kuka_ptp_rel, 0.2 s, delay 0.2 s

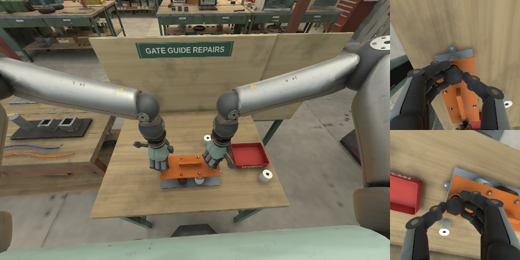R joints 106 28 -117 123 -66 2 70, 415 -114 968, 0 0 -100, -38 93 0, 32, tips 0 -24 144, 23 19 145, 0 25 146, -23 18 145. L joints 107 26 -118 121 -65 3 -14, 422 112 967, 0 1 -100, 96 -27 0, 32, tips 0 23 144, 23 -17 145, 0 -27 147, -23 -18 145. Torso joints 802. Base. Camera 132 -5 1523, 64 -4 -77, -6 -100 0

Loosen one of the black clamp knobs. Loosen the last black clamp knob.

R: PTP_REL {A1 0.87, A2 -0.36, A3 -1.06, A4 -0.06, A5 1.31, A6 0.53, A7 -24.08}
R: GRIP(16.7)
R: SET_middle({middle_x 0.0, middle_y 1.5, middle_z 1.0})
L: PTP_REL {A1 -2.03, A2 1.01, A3 2.50, A4 -0.13, A5 -2.34, A6 -0.66, A7 24.82}
L: GRIP(17.1)
